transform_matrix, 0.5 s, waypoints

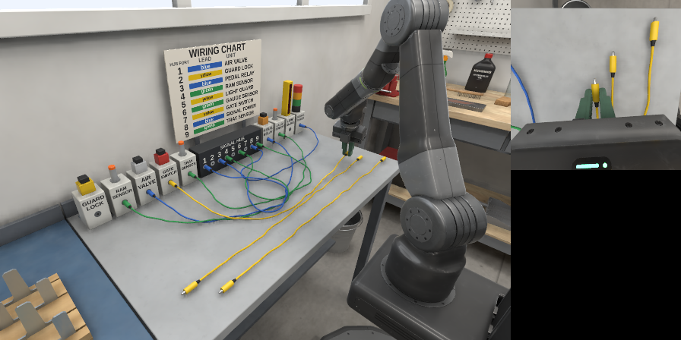R 454 -356 42, 3 -25 -97, -99 -10 0, 11. Base. Camera 16 627 556, 59 -63 -51, -72 -69 1
matrix: 0.098 -0.995 0.027 0.454 -0.962 -0.101 -0.254 -0.356 0.256 -0.001 -0.967 0.042; gripper: 0.011
base: 0.000 0.000 0.000

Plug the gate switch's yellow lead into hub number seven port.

matrix: 0.554 -0.824 0.119 0.461 -0.805 -0.567 -0.173 -0.289 0.210 0.000 -0.978 0.110; gripper: 0.000
